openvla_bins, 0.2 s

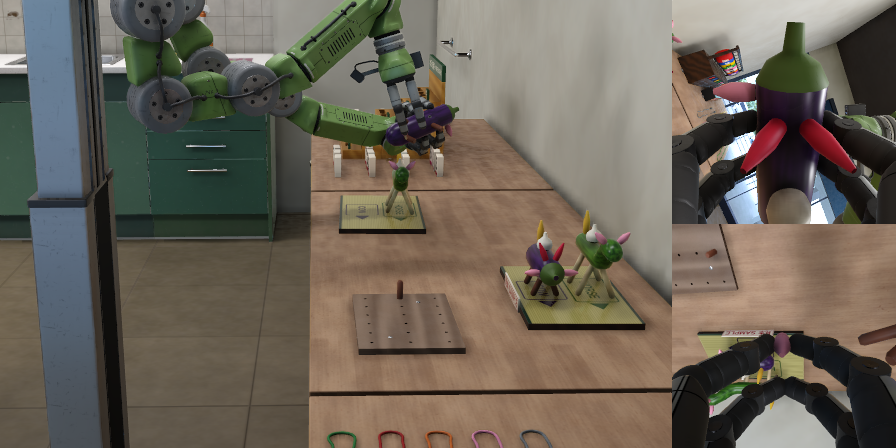R 151 -196 1905, 29 94 16, 6 -18 98, 7, tips 19 -12 147, 18 11 147, -18 6 145, -18 -5 146. L 195 -215 2060, 22 -1 -98, -38 -92 -7, 39, tips 18 30 147, 18 -24 145, -18 -27 145, -18 32 147. Base. Camera 646, 0 -96 -27

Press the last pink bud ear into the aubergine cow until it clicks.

136 101 152 123 121 120 0 128 128 128 128 128 128 128 128 128 128 128 128 128 128 128 127 128 128 48 128 128 128 128 129 127 128 128 128 128 128 127 128 128 128
